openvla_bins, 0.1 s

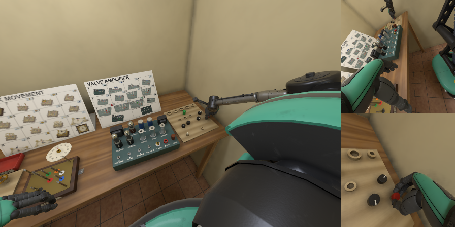R 256 21 800, -2 73 68, 48 -60 65, 13, tips 15 33 123, 24 61 125, 5 60 124, -10 41 63, -21 39 57. L -384 299 299, -1 73 68, -62 53 -58, 96, tips 15 12 123, 21 -106 124, 4 -106 125, -13 -107 122, -28 -104 102. Base. Head -37 42. Camera 589, 1 -73 -68

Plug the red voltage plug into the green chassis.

128 123 124 128 128 128 0 128 128 128 127 127 128 128 128 128 128 128 128 128 129 127 128 128 128 128 128 128 255 128 128 128 128 128 128 128 128 128 128 128 128 128 128 128 128 128 128 128 128
